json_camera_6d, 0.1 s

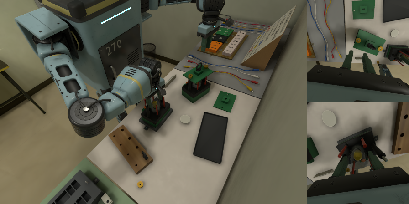R 7 -4 801, 9 65 75, -72 57 -40, 61. L 262 -275 803, 10 66 74, -72 56 -40, 29. Base. Camera 731, -10 -65 -75
{"right": {"position": [0.007, -0.004, 0.801], "rotation": [0.690, 0.503, -0.520, -0.717, 0.569, -0.402], "gripper": 0.061}, "left": {"position": [0.262, -0.275, 0.803], "rotation": [0.684, 0.498, -0.533, -0.722, 0.563, -0.402], "gripper": 0.029}, "base": [0.000, 0.000, 0.000]}

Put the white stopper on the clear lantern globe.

{"right": {"position": [0.006, -0.011, 0.792], "rotation": [0.690, 0.504, -0.519, -0.718, 0.568, -0.403], "gripper": 0.061}, "left": {"position": [0.262, -0.275, 0.803], "rotation": [0.685, 0.498, -0.532, -0.722, 0.563, -0.402], "gripper": 0.029}, "base": [0.000, 0.000, 0.000]}
